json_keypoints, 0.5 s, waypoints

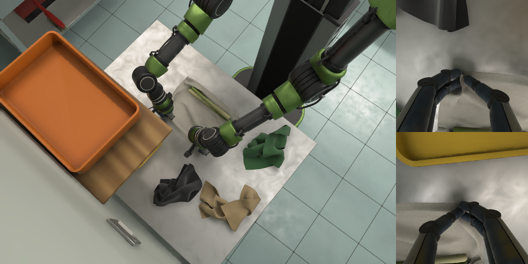R 472 -198 842, 0 -3 -100, 0 -100 3, 0, tips 0 -6 145, 12 3 146, -12 4 147. L 480 -6 837, 0 2 -100, 0 -100 -2, 5, tips 0 12 145, 12 -10 147, -12 -10 147. Base. Camera 729 210 2141, -21 -19 -96, -66 75 0
{"right": {"points": [471.3, -194.5, 961.5, 471.7, -188.1, 841.3, 471.7, -208.1, 841.9], "thumb": [0.0, -5.8, 145.1], "index": [11.5, 3.0, 146.2], "middle": [-11.5, 4.0, 146.6]}, "left": {"points": [479.4, -8.5, 957.2, 479.6, -18.3, 837.0, 479.5, 6.5, 837.5], "thumb": [0.0, 11.7, 145.3], "index": [11.5, -10.2, 146.8], "middle": [-11.5, -10.3, 146.7]}, "base": [0.0, 0.0, 0.000]}

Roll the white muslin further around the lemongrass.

{"right": {"points": [471.2, -194.5, 961.4, 471.5, -188.0, 841.2, 471.5, -208.0, 841.8], "thumb": [0.0, 19.3, 129.7], "index": [11.5, -15.6, 135.9], "middle": [-11.5, -15.8, 136.0]}, "left": {"points": [478.1, -10.3, 955.2, 478.0, -17.2, 835.0, 478.1, 2.8, 835.5], "thumb": [0.0, 2.2, 144.1], "index": [11.5, 0.3, 145.3], "middle": [-11.5, -0.3, 145.2]}, "base": [0.2, -0.1, 0.000]}
